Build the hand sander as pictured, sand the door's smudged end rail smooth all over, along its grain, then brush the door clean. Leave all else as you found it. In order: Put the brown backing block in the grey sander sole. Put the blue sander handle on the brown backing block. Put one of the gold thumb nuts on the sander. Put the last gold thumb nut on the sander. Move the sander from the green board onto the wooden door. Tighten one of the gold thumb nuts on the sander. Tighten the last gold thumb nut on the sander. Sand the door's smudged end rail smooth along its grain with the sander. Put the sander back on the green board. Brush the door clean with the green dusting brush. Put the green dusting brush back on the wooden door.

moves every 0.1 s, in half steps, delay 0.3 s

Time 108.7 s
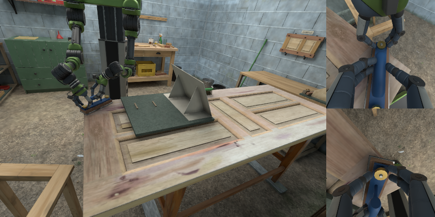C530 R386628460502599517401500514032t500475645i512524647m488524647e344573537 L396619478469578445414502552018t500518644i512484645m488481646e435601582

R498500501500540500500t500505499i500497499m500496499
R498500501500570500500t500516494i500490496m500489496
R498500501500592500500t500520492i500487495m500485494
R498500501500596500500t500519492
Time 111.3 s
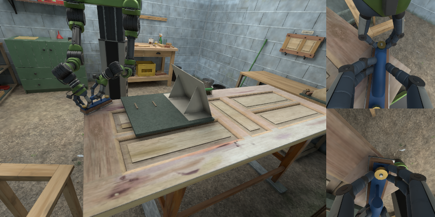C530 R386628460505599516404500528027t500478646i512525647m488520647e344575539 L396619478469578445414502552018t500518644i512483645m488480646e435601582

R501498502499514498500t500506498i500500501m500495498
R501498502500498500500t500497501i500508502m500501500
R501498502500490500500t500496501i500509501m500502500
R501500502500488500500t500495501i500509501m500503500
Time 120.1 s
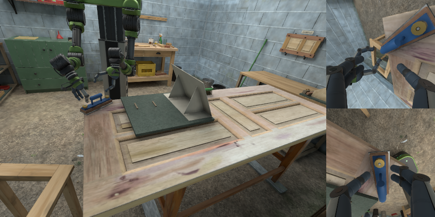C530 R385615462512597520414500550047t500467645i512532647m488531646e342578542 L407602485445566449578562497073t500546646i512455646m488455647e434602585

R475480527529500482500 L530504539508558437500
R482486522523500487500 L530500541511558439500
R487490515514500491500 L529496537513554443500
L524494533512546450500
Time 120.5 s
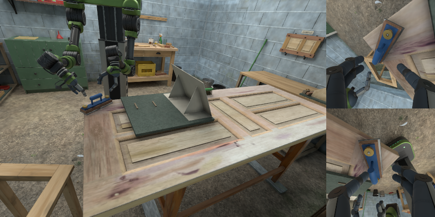C530 R379609467524588540414500551051t500465645i512534647m488533646e337576538 L412604492459585468589531467073t500546646i512455646m488455646e433602584

L517494521509530467500
hold
L503498505
hold
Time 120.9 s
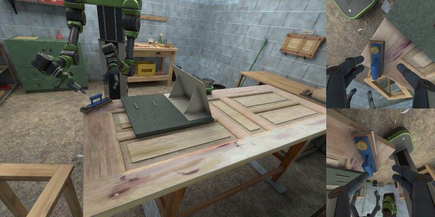C530 R377607470530582549414501551051t500465645i512534647m488533646e334575537 L417605498483597484580504440073t500546646i512455646m488455647e431602584

hold
hold
hold
R500498504 L499500503
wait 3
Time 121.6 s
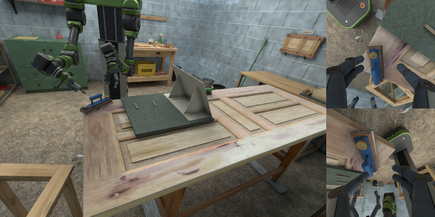C530 R377607470530582549414500551051t500465645i512534647m488533646e334575537 L419604500489599487576500435073t500546646i512455646m488455646e431602584

R512502507
R527506514
R543508521
R552510526501502502500
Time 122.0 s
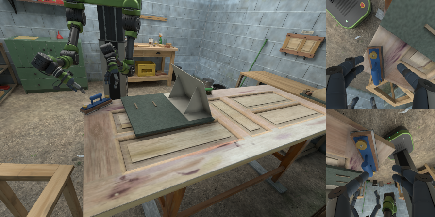C530 R377607471530582549414501551051t500465645i512534647m488533646e334575537 L418604500489599487576500435073t500546646i512455646m488455647e431602584

R556510529
R556510529
R552510526
R549512523
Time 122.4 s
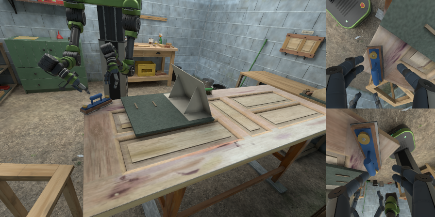C530 R384609474529582549414500552051t500465645i512534647m488533646e337577539 L418604500489599487576500435073t500546646i512455646m488455647e431602584

R542514522
R536518520500502500500
R524522517
R516526515
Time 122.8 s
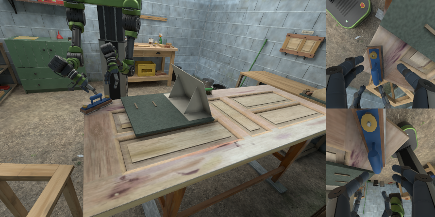C530 R393611478529582549414499552051t500465645i512534647m488533646e341579542 L418604500489599487576500435073t500546646i512455646m488455647e431602584

R508526512
R504522509t500504500i500496500m500496500
R503518507t500505500i500495500
R503514505i500495500m500496500
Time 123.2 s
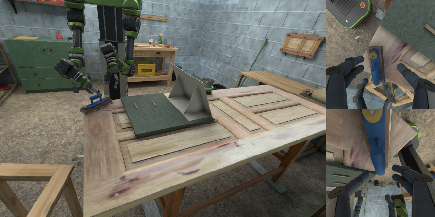C530 R398615481530582549415499553051t500465645i512534647m488533646e343581545 L419604500489599487576500435073t500546646i512455646m488455647e431602584

Rt500504500i500495500m500496500
Rt500506499i500495499m500496500
R499500503t500502500i500498500m500498500
Rt500509500i500491500m500491500
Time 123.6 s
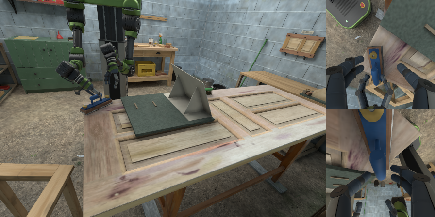C530 R398618482530582549415499553043t500470645i512530647m488530646e343582546 L418604500489599487576500435073t500546646i512455646m488455647e431602584

Rt500511500i500489500m500489500
Rt500511500i500488500m500489500
Rt500502500i500498500m500499500
Rt500511495i500491496m500494497
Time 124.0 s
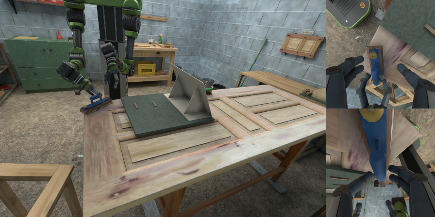C530 R398619482530582549415499553031t500476645i512524647m488524646e343582546 L418604500489599487576500435073t500546646i512455646m488455647e431602584

Rt500522489i500482492m500486494
Rt500528485i500477490m500481492
Rt500526486m500483493
Rt500524488
Rt500518492i500481493m500488496
Rt500518493
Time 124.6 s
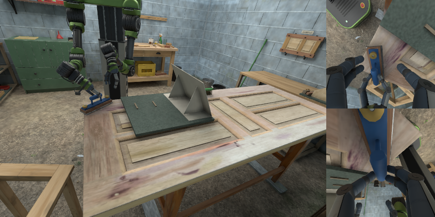C530 R399619482530582549415499553019t500482644i512520646m488517645e343582546 L419604500489599487576500435073t500546646i512455646m488455647e431602584

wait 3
R498504501 L488508503
R498512501 L476520505500502500500
R498518501t500520491i500480492m500487495 L464532508
R498524501t500523489i500478491m500485494 L460538508
R498524501500500500500t500525487i500476490m500482493 L458540509
Rt500527486m500481492 L461538505
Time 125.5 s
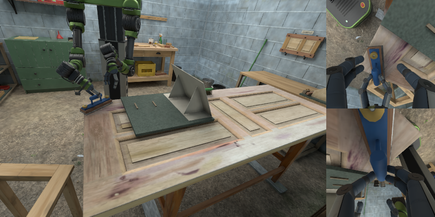C530 R398619482530582549415499553019t500482644i512520646m488517645e343582546 L417606500489599487576500435073t500546646i512455646m488455647e431602585

Rm500481493 L467536505500502500500
L473534504
R496522502 L481530502
L489528501
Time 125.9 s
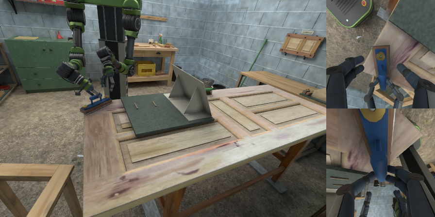C530 R399619482530582549415500552019t500482644i512520646m488517645e343581546 L410612502489599487575500434073t500546646i512455646m488455646e431602588

L496524500
L500520500
hold
hold
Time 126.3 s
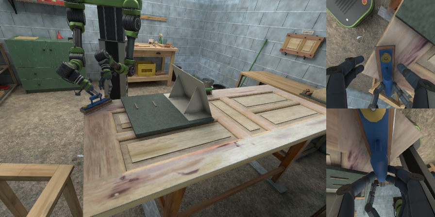C530 R399619482530581549415500552019t500483643i512520646m488517644e343581545 L406618502489599487575500434073t500546646i512455646m488455646e431603590

hold
L499500498
hold
hold
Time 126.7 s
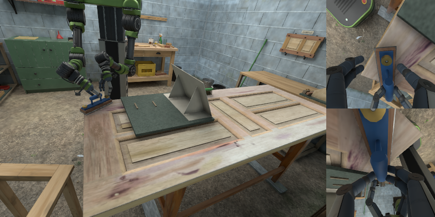C530 R399619482530581549415500552019t500483643i512520646m488517644e343581545 L406621502489599487575500434073t500546646i512455646m488455647e431603591

hold
hold
L501500497
hold
hold
L499500498
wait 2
L503520505
L508538512
L508542512
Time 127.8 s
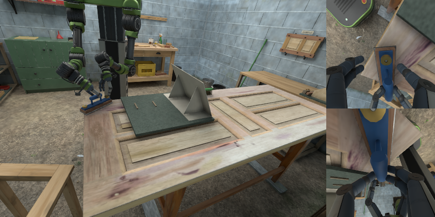C530 R399619482530581549415500552019t500483643i512520646m488517644e343581545 L406620502489599487575500434073t500546646i512455646m488455646e431603591

L503532505
L496518500
L487508495
L475502490
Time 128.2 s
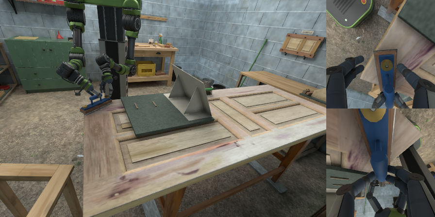C530 R399619482530581549415500552019t500483643i512520646m488517644e343581545 L407625503489599487575500434073t500546646i512455646m488455646e433603594

L466500485
L458500487
L455500495
L457500507
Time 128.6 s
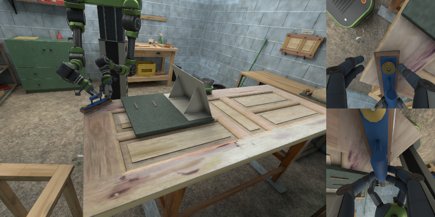C530 R399619482530582549415500552019t500483643i512520646m488517644e343581545 L405628503489599487575500434073t500546646i512455646m488455647e433603594

L461500521
L474502534t500498500
L487502544t500497500
L506502546t500496500
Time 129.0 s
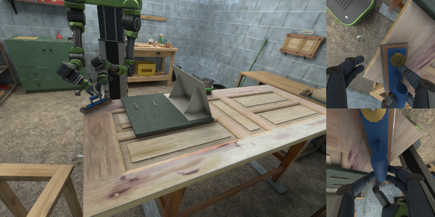C530 R399619481530581550415500552019t500483643i512520646m488517644e343581545 L398627501489599487575500434075t500548646i512455646m488455646e430603591

L524502542500498500500
L540502528
L546502513
L546502494t500504499
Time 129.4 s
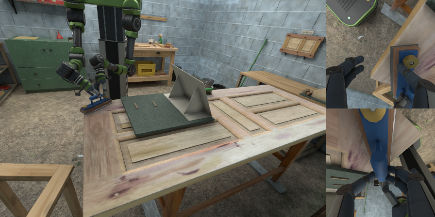C530 R399619481530581549415500552019t500483643i512520646m488517644e343581545 L394627507489598487574500433072t500545646i512455646m488455646e431603594

L541500478
L528500462t500508500
L515500453t500510500
L494500450t500510500
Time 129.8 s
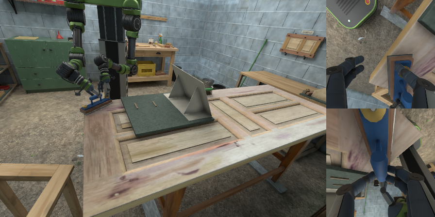C530 R399619481530582549415500552019t500483643i512520646m488517644e343581545 L401628511489598487575500433067t500540645i512455646m488455646e435604599

L476500454t500506500
L464500471
L458500487t500498501
L459500506t500496500
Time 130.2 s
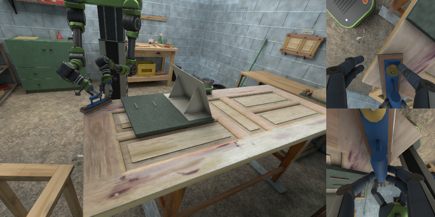C530 R399619481530582549415500552019t500483643i512520646m488517644e343581545 L405628505489599487575500434076t500549645i512455646m488455646e433603596

L463500520
L476500534t500496500
L489502543
L508502545t500496500
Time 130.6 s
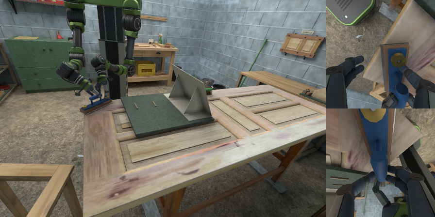C530 R399619481530582549415500552019t500483643i512520646m488517644e343581545 L398628501489599487575500434077t500550645i512455646m488455646e430603591

L524502542t500498500
L538502528
L546502513t500502501
L546502494t500504501
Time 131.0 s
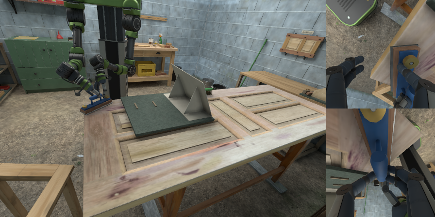C530 R399619481530581549415500552019t500483643i512520646m488517644e343581545 L394628507489598486574499433072t500544645i512455646m488455647e431603594

L542502478
L528500462t500508500
L515500453t500509500
L505498451t500509500
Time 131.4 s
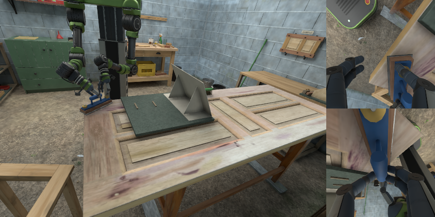C530 R399619481530582549415500552019t500483643i512520646m488517644e343581545 L401628511489598487575500433067t500540646i512455646m488455647e435604599

L500500458t500506500
L501500473t500502500
Lt500498500
Lt500496500
